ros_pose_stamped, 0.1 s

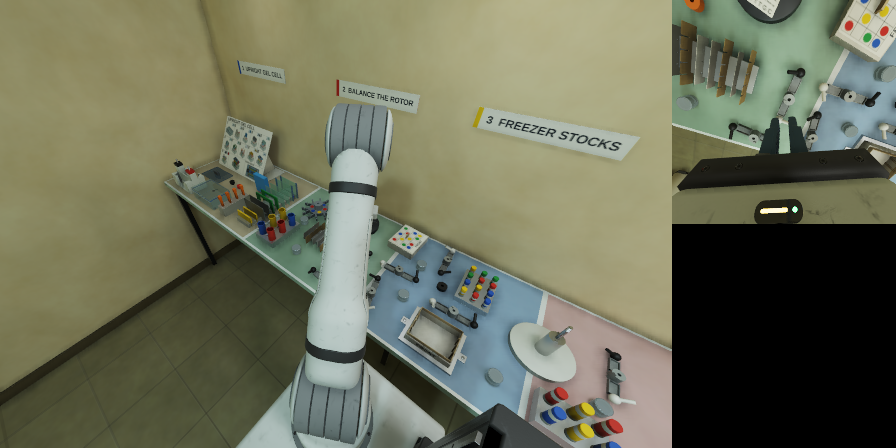R 333 -465 950, -1 0 -100, -89 -46 0, 12. Base. Camera -22 86 1580, 48 -57 -67, -76 -64 0
pose: {position: {x: 0.3330, y: -0.4645, z: 0.9501}, orientation: {x: 0.855, y: -0.519, z: -0.004, w: 0.001}}
gripper: {position: 0.0123}
base: {forward: 0.0000, left: 0.0000, turn_left: 0.000}

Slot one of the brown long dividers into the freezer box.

pose: {position: {x: 0.3675, y: -0.4681, z: 0.9324}, orientation: {x: 0.809, y: -0.588, z: 0.000, w: -0.001}}
base: {forward: 0.0001, left: 0.0000, turn_left: 0.000}
